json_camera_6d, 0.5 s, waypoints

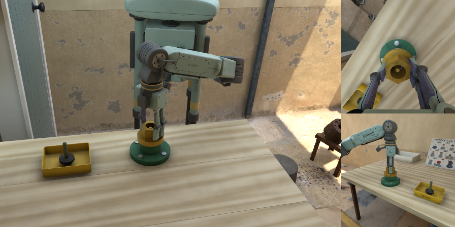R -63 48 1098, -5 84 54, 80 35 -48, 50. Camera 728, 5 -84 -54
{"arm": {"position": [-0.063, 0.048, 1.098], "rotation": [0.591, -0.408, 0.696, 0.805, 0.353, -0.477], "gripper": 0.050}}

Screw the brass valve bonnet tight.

{"arm": {"position": [-0.062, 0.048, 1.098], "rotation": [0.605, -0.401, 0.688, 0.794, 0.360, -0.489], "gripper": 0.065}}
